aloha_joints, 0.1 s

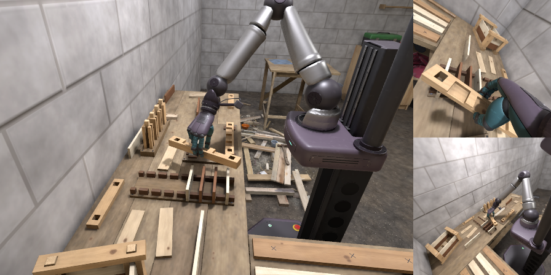R joints 45 42 49 118 14 19 -85, 457 80 102, 0 0 -100, 43 90 0, 31, tips 15 24 124, 23 70 125, 6 70 125, -10 42 56, -22 42 51. Torso joints 719. Base. Camera 393 834 606, 6 -86 -51, -100 -9 3
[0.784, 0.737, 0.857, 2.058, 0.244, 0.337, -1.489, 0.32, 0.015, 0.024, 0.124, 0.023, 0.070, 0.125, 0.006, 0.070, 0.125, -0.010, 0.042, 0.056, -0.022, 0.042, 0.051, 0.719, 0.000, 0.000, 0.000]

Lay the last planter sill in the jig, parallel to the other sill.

[0.932, 0.693, 0.837, 2.093, 0.327, 0.231, -1.412, 0.17, 0.016, 0.042, 0.120, 0.023, 0.061, 0.123, 0.006, 0.062, 0.123, -0.010, 0.042, 0.057, -0.022, 0.042, 0.050, 0.719, 0.000, 0.000, 0.000]
